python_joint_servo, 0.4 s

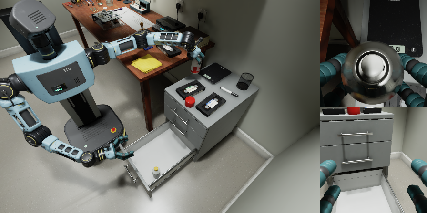R joints 23 8 -40 69 106 -44 -1, 503 117 561, 22 97 -14, 98 -22 0, 89, tips 19 -52 131, 19 53 131, -19 53 131, -19 -53 131. L joints 90 93 -77 69 -128 87 -25, 339 790 779, -3 58 -81, 100 4 0, 52, tips 19 33 130, 19 -35 131, -19 -35 131, -19 33 131. Torso joints 405. Camera 942 22 1415, -51 38 -77, 60 80 -1
right.servo_j([0.407, 0.133, -0.695, 1.212, 1.849, -0.761, -0.023])
right.gripper.move(0.089)
right.move_thumb(0.019, -0.052, 0.131)
right.move_index(0.019, 0.053, 0.131)
right.move_middle(-0.019, 0.053, 0.131)
right.move_ring(-0.019, -0.053, 0.131)
left.servo_j([1.563, 1.625, -1.339, 1.212, -2.228, 1.526, -0.431])
left.gripper.move(0.052)
left.move_thumb(0.019, 0.033, 0.130)
left.move_index(0.019, -0.035, 0.131)
left.move_middle(-0.019, -0.035, 0.131)
left.move_ring(-0.019, 0.033, 0.131)
torso.move(0.405)

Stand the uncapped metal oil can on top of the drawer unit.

right.servo_j([0.407, 0.133, -0.694, 1.211, 1.850, -0.762, -0.024])
right.move_thumb(0.019, -0.053, 0.132)
left.servo_j([1.561, 1.604, -1.330, 1.158, -2.253, 1.524, -0.431])
left.gripper.move(0.037)
left.move_thumb(0.019, -0.003, 0.116)
left.move_index(0.020, 0.021, 0.099)
left.move_middle(-0.018, 0.021, 0.099)
left.move_ring(-0.018, -0.020, 0.101)
